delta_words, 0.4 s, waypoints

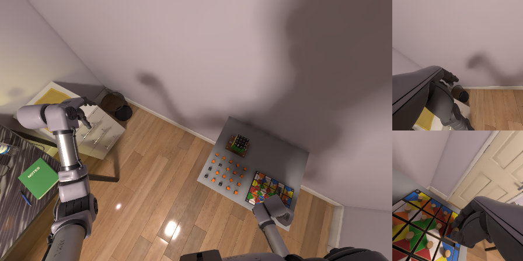R 434 898 -106, 2 100 2, 84 0 -54, 4, tips 15 35 124, 21 55 125, 5 54 125, -12 42 57, -28 39 51. L -481 608 313, 0 100 0, 14 0 -99, 96, tips 15 12 123, 26 -105 124, 5 -106 125, -16 -106 122, -40 -102 103. Base. Camera 946, 0 93 36, 100 0 0

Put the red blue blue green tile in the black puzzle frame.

R left 1 down 6 near 1 cw 2 close 4t501507498i500495498m500498500r500500500l500500501 L right 0 B500500500
